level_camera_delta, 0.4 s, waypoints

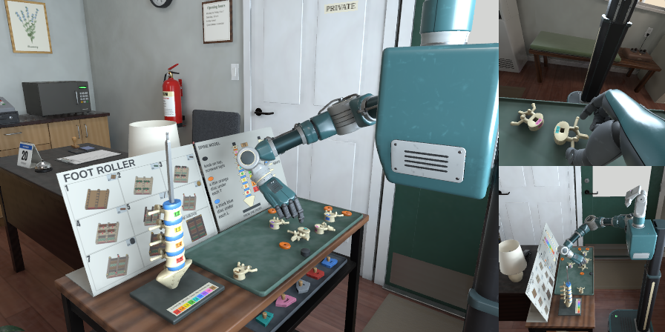R 133 440 1014, 36 91 22, 52 0 -85, 33, tips 15 14 124, 15 79 126, 7 44 74, -10 40 66, -21 39 60. Base. Camera 522, 0 27 96, 100 1 0

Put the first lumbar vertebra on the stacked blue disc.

R531541510500500500499t500500500i500500500m500500500r500500500l500500500 B500500500
